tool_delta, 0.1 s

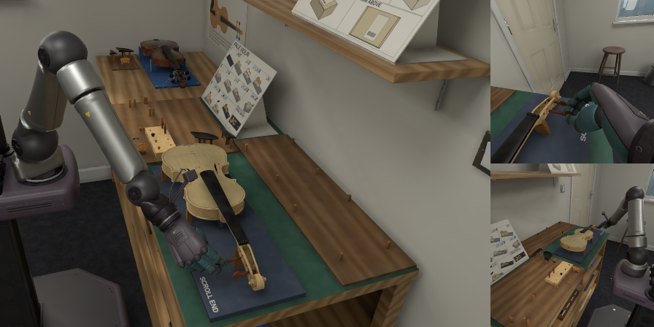R -6 695 713, 64 75 16, 32 -8 -94, 1, tips 15 39 124, 24 55 125, 5 54 125, -10 43 56, -22 42 51. Base. Camera 775, 4 52 86, 100 -8 0

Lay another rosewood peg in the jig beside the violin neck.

R502499502497503502499t503518493i497489495m500492495r500500500l500500500 B500500500
